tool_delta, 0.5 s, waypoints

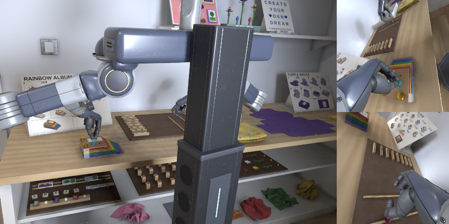R 106 484 1438, -1 100 0, -99 -1 11, 24, tips 17 19 106, 17 74 108, 6 44 74, -10 40 66, -22 39 60. L -287 471 1080, 1 100 0, -54 0 -84, 0, tips 15 -43 124, 24 -50 125, 6 -52 125, -10 -41 60, -21 -40 54. Base. Camera 556, 2 30 95, 100 -6 0

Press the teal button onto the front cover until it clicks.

R458455524501500499501t500500500i500501500m500500500r500501499l500500500 L500501500500499501500t500497499i499502499m500501500r500500499l500500500 B500500500
